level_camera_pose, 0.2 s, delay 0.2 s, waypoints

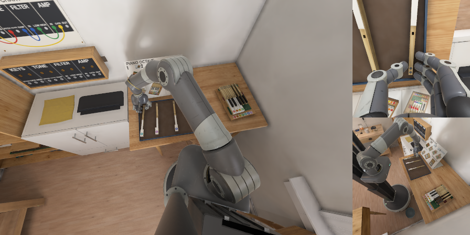R -256 876 512, -5 100 -1, -100 -5 -4, 15, tips 0 -20 176, 30 18 178, 0 18 178, -30 18 178. Base. Camera 919, 0 90 44, 100 0 0
R436719378495600499400495496015t500500500i500500500m500500500r500500500 B500500500

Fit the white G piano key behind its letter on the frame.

R436722378495600500400495496016i500499500m500499500
